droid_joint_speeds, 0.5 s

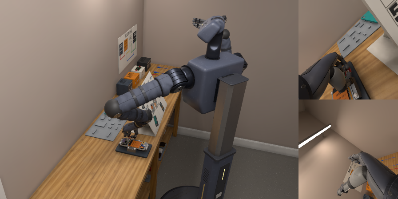R joints 34 34 18 130 48 -68 97, 527 -295 631, 63 77 11, 77 -64 5, 96, tips 15 -12 123, 21 106 124, 4 106 125, -13 107 122, -28 104 102. L joints 34 72 -97 127 -3 -78 123, 310 343 38, 0 4 -100, -81 -59 -2, 3, tips 18 -33 106, 18 -58 108, 6 -45 64, -10 -42 57, -22 -41 52. Torso joints 828. Base. Camera -921 1058 1135, 71 -49 -50, -55 -83 4

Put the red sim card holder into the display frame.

[0.00, 0.00, 0.00, 0.00, 0.00, 0.00, 0.00, 0.00, 0.000, 0.000, 0.000, 0.000, 0.000, 0.000, 0.000, 0.000, 0.000, 0.000, 0.000, 0.000, 0.000, 0.000, 0.000, -0.02, 0.04, -0.01, 0.01, -0.02, 0.03, 0.01, 1.00, 0.000, 0.000, 0.000, 0.000, 0.000, 0.000, 0.000, 0.000, 0.000, 0.000, 0.000, 0.000, 0.000, 0.000, 0.000, 0.000, 0.000, 0.000, 0.000]
